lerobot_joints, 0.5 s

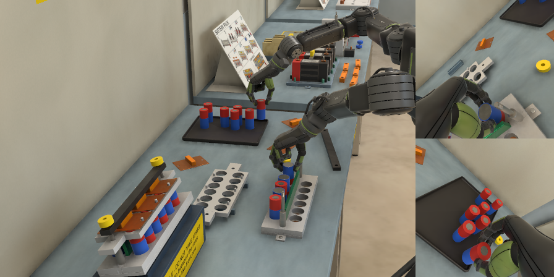R joints 72 97 -84 107 65 -47 41, 415 -530 90, 0 0 -100, 94 -33 0, 23, tips 15 27 124, 25 65 125, 7 66 125, -10 40 61, -21 39 54. L joints 101 17 -117 107 53 -49 77, 465 -41 73, 0 0 -100, -85 53 0, 24, tips 16 -27 124, 24 -66 125, 7 -66 126, -10 -43 56, -22 -41 51. Torso joints 433. Base. Camera 922 1377 822, -15 -90 -40, -98 18 -4
{"right_j1.pos": 71.8, "right_j2.pos": 96.8, "right_j3.pos": -83.7, "right_j4.pos": 106.6, "right_j5.pos": 64.6, "right_j6.pos": -47.4, "right_j7.pos": 40.8, "right_grip.pos": 24, "right_thumb_x.pos": 14.7, "right_thumb_y.pos": 26.7, "right_thumb_z.pos": 123.9, "right_index_x.pos": 24.5, "right_index_y.pos": 64.7, "right_index_z.pos": 125.3, "right_middle_x.pos": 7.0, "right_middle_y.pos": 65.5, "right_middle_z.pos": 124.5, "right_ring_x.pos": -9.8, "right_ring_y.pos": 39.7, "right_ring_z.pos": 60.8, "right_little_x.pos": -20.7, "right_little_y.pos": 39.1, "right_little_z.pos": 54.5, "left_j1.pos": 101.3, "left_j2.pos": 16.7, "left_j3.pos": -116.8, "left_j4.pos": 106.6, "left_j5.pos": 53.3, "left_j6.pos": -48.7, "left_j7.pos": 77.4, "left_grip.pos": 25, "left_thumb_x.pos": 15.5, "left_thumb_y.pos": -27.2, "left_thumb_z.pos": 124.0, "left_index_x.pos": 24.4, "left_index_y.pos": -65.8, "left_index_z.pos": 125.2, "left_middle_x.pos": 6.6, "left_middle_y.pos": -65.9, "left_middle_z.pos": 125.6, "left_ring_x.pos": -10.0, "left_ring_y.pos": -42.9, "left_ring_z.pos": 55.8, "left_little_x.pos": -21.8, "left_little_y.pos": -41.5, "left_little_z.pos": 50.6, "t1.pos": 432.8, "forward.pos": 0.0, "left.pos": 0.0, "turn_left.pos": 0.0}

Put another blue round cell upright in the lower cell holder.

{"right_j1.pos": 81.5, "right_j2.pos": 97.8, "right_j3.pos": -79.9, "right_j4.pos": 107.5, "right_j5.pos": 71.5, "right_j6.pos": -59.3, "right_j7.pos": 34.3, "right_grip.pos": 9, "right_thumb_x.pos": 17.6, "right_thumb_y.pos": 51.8, "right_thumb_z.pos": 114.9, "right_index_x.pos": 22.1, "right_index_y.pos": 50.9, "right_index_z.pos": 120.5, "right_middle_x.pos": 6.0, "right_middle_y.pos": 53.6, "right_middle_z.pos": 119.7, "right_ring_x.pos": -9.8, "right_ring_y.pos": 40.7, "right_ring_z.pos": 56.9, "right_little_x.pos": -21.0, "right_little_y.pos": 40.2, "right_little_z.pos": 51.8, "left_j1.pos": 101.3, "left_j2.pos": 16.7, "left_j3.pos": -116.7, "left_j4.pos": 106.6, "left_j5.pos": 53.3, "left_j6.pos": -48.7, "left_j7.pos": 77.4, "left_grip.pos": 9, "left_thumb_x.pos": 18.2, "left_thumb_y.pos": -52.2, "left_thumb_z.pos": 115.0, "left_index_x.pos": 22.2, "left_index_y.pos": -52.9, "left_index_z.pos": 121.1, "left_middle_x.pos": 5.9, "left_middle_y.pos": -52.9, "left_middle_z.pos": 120.5, "left_ring_x.pos": -10.1, "left_ring_y.pos": -43.2, "left_ring_z.pos": 55.7, "left_little_x.pos": -21.1, "left_little_y.pos": -40.6, "left_little_z.pos": 51.2, "t1.pos": 433.0, "forward.pos": 0.0, "left.pos": 0.0, "turn_left.pos": 0.0}
